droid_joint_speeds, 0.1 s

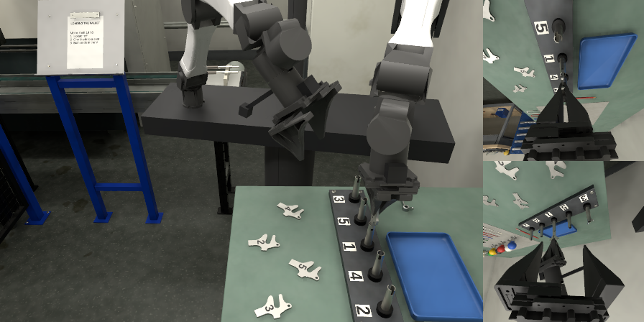R joints 41 33 66 43 71 -14, 425 83 188, 21 63 -75, -90 42 10, 75. L joints 11 35 72 56 97 20, 510 215 117, 32 6 -95, -17 98 0, 4. Camera 1053 113 606, -78 -21 -59, -23 97 -4

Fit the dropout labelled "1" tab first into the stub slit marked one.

[0.00, 0.00, 0.00, 0.00, 0.00, 0.00, 0.00, 0.00, 0.00, 0.02, -0.03, 0.00, 0.00, 0.96]
